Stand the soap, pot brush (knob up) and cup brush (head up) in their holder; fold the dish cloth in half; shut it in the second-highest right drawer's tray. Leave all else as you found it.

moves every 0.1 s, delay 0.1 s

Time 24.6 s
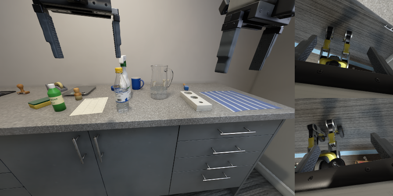C523 R553508306500600500593500536110e599481258 L469502310500600500593500536110e450477248 E479523

hold
R500498500 L500498500
R500492500e500492500 L500492500e500492500
R500484500e501483500 L500484500e500483499
R500478500e500478500 L500478500e500478500
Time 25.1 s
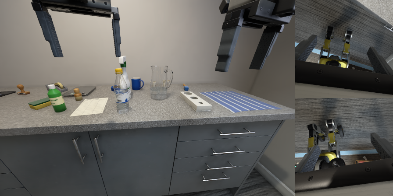C523 R553508306500600500593500536110e598481258 L469501310500600500593500536110e450477248 E479523

R500474500e498477500 L500474500e502480503
R500474500e498478500 L500474500e502481503
R500478500e500479500 L500478500e501480501
R500480500e500479500 L500480500e500480500
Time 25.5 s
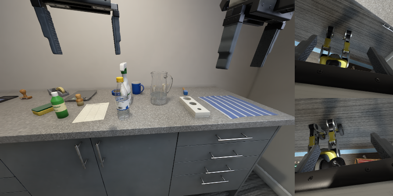C523 R553506306500600500593500536110e598481258 L469500310500600500593500536110e450477249 E479523

R500481500e500480500 L500481500e500480500
R500481500e500480500 L500481500e500480500
R500481500e501480500 L500481500e499480500
R500481500e501480500 L500481500e499479499
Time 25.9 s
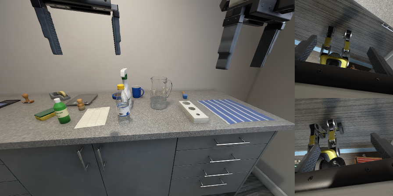C523 R553507306500600500593500536110e598481258 L469500310500600500593500536110e450477249 E479523

R500485500e502481500 L500485500e498478497
R500492500e503488500 L500492500e498484497
hold
hold
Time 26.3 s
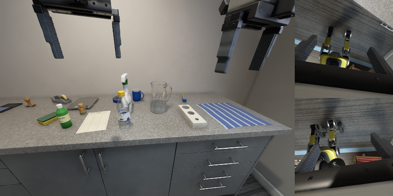C523 R553509306500600500593500536110e599482258 L469502310500600500593500536110e450476248 E479523

hold
hold
L490507506502499501500e489500500
L479515513504498503495e478501501
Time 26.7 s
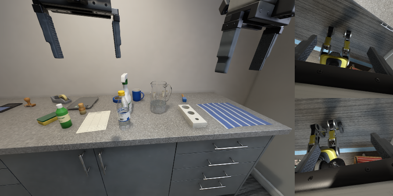C523 R553508306500600500593500536110e598482258 L467503311499600501593500537110e448476248 E479523

L468522517505497504500e469503502
L464525520507497504496e466506502
L462527522508497504500e468507501
L460527523508496505496e470509503
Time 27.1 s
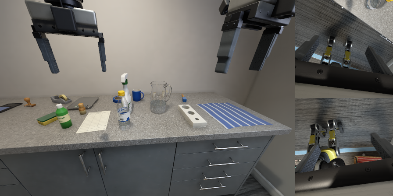C523 R553508306500600500593500536110e599482258 L453513320493599510591502541101e434479248 E479523

L459528523508496505500e471510503
L460528523508497504497e471513504
L460528523508497504500e475513504
L460528523508496505496e477514504
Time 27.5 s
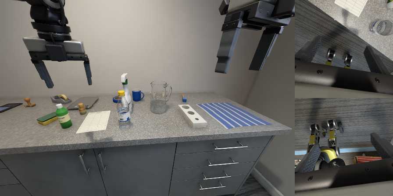C523 R553508306500600500593500536110e599482258 L435526330486597521589503546094e422484250 E479523

L460528522508496505500e478515504
L460528523508497504500e477519505
L460527523508497504500e479520505
L460527523509496504496e481520505
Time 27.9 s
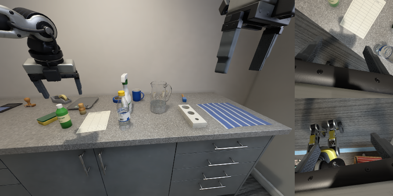C523 R553508306500600500593500536110e599482258 L417538339478592531586503551090e413492252 E479523

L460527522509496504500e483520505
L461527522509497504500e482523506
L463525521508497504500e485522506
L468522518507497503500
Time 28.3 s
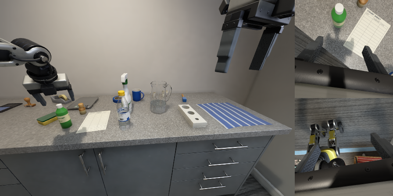C523 R553508306500600500593500536110e599481258 L401550349471587541583501556086e406502255 E479523

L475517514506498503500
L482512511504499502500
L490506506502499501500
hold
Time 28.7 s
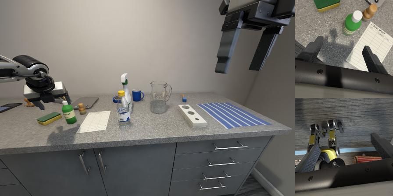C523 R553508306500600500593500536110e599482258 L392556354468583545582500558086e404506257 E479523

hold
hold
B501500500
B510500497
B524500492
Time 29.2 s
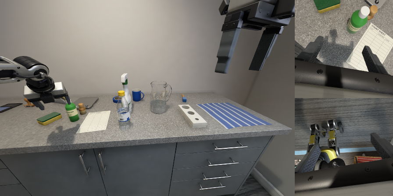C523 R553508306500600500593500536110e598482259 L392555354467583545582500558086e404506258 E479523

L499502502 B535500488
B535500488
B525500492
hold
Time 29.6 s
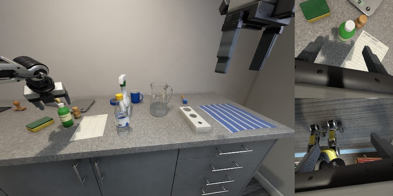C523 R553508306500600500593500536110e599481258 L392556353468583545582500558086e404506257 E479523

hold
hold
hold
hold
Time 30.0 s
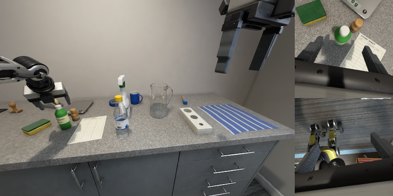C523 R553508306500600500593500536110e599482258 L392555354468583545582500558086e404506257 E479523

hold
hold
L497512503500498500500
L494524506500497500500e497517508
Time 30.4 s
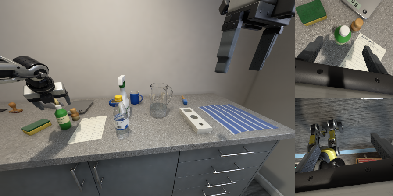C523 R553508306500600500593500536110e599482258 L392556354467583545581500558086e404507257 E479523

L492530510500498500500e497523511
L490530512e501522512
L490528513
L491524512
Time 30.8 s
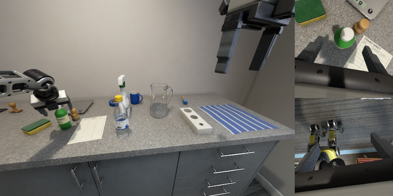C523 R553508306500600500593500536110e599481258 L388570359466583544580500560086e404516263 E479523

L493517509
L496511506
L498505503
hold
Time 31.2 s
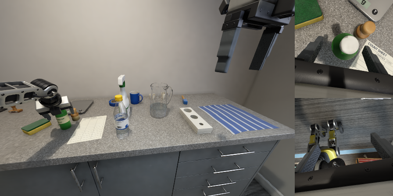C523 R553508306500600500593500536110e599481258 L386575361466583544580500560086e406521265 E479523

L500500500500499500500
L500500500500499500460
L500500500500500500460
L500500500500500500460
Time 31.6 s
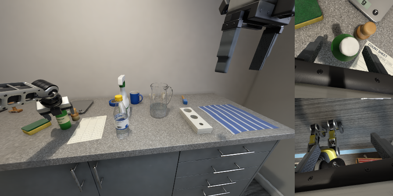C523 R553508306500600500593500536110e599481258 L385575362466583544580500561086e406521266 E479523

hold
hold
L500500500500500500460
L500500500500500500460
L500500500500500500490
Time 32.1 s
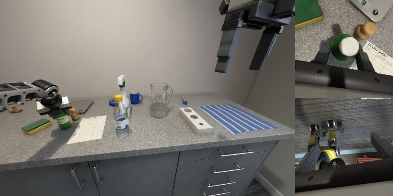C523 R553508306500600500593500536110e599481258 L385575362466583544579500561048e406521266 E479523

L500500500500500500490
L500500500500500500490
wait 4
L501486500
L503472497
L512466486501499500500
L523472473500497500500
